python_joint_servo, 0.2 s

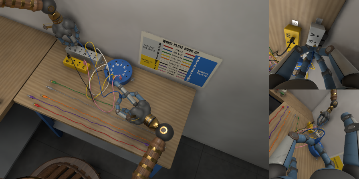R joints 80 18 -83 99 96 -79 13, 597 -73 191, 12 98 -18, 99 -13 0, 6, tips 0 -12 162, 117 0 177, 0 14 163, -126 0 173. L joints 54 89 -123 79 111 -44 -90, 752 400 106, 14 -26 -95, 27 94 -22, 6, tips 0 12 178, 15 0 179, 1 -13 178, -12 -1 179. Torso joints 511. Base. Camera 214 -379 1243, 39 23 -89, 59 -81 5
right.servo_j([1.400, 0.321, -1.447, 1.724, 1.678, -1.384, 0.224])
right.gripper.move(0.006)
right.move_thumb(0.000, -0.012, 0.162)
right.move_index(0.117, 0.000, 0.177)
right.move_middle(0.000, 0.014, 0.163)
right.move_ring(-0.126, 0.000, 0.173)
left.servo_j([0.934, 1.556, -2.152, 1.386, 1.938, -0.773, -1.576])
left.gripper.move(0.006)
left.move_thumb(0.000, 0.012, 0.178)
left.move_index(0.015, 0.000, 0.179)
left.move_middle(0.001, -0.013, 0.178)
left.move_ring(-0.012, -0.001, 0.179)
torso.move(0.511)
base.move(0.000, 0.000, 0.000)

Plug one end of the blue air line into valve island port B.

right.servo_j([1.402, 0.322, -1.445, 1.721, 1.680, -1.386, 0.221])
right.gripper.move(0.000)
right.move_thumb(0.000, -0.003, 0.155)
right.move_middle(0.000, -0.002, 0.152)
right.move_ring(-0.129, 0.000, 0.171)
left.servo_j([0.931, 1.557, -2.151, 1.385, 1.937, -0.774, -1.572])
left.gripper.move(0.000)
left.move_thumb(0.000, -0.002, 0.169)
left.move_index(-0.008, 0.000, 0.165)
left.move_middle(0.000, 0.007, 0.165)
left.move_ring(0.012, 0.000, 0.164)
